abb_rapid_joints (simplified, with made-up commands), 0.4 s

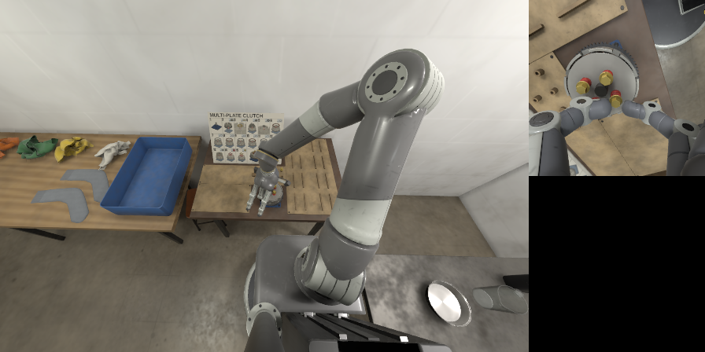R joints 22 37 50 132 -64 40 -93, 421 156 113, 0 0 -100, -89 46 0, 13, tips 0 -19 158, 30 124 157, 0 17 161, -30 125 157. Torso joints 844. Camera 10 159 874, 55 1 -84, 3 -100 0
MoveAbsJ [21.5,36.9,50.2,131.7,-64.3,40.4,-92.6], v10, fine, tool0;
g_MoveTo 12.6;
Set_thumb [0.0,-19.1,158.4];
Set_index [30.3,124.4,157.0];
Set_middle [0.0,16.8,160.5];
Set_ring [-30.3,124.8,156.8];
Set_torso [844.2];

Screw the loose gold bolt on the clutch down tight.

MoveAbsJ [21.5,36.9,50.1,131.7,-64.3,40.4,-92.4], v10, fine, tool0;
g_MoveTo 2.6;
Set_thumb [0.0,-14.1,158.4];
Set_index [30.3,124.3,157.1];
Set_middle [0.0,10.8,160.5];
Set_ring [-30.3,124.8,156.7];
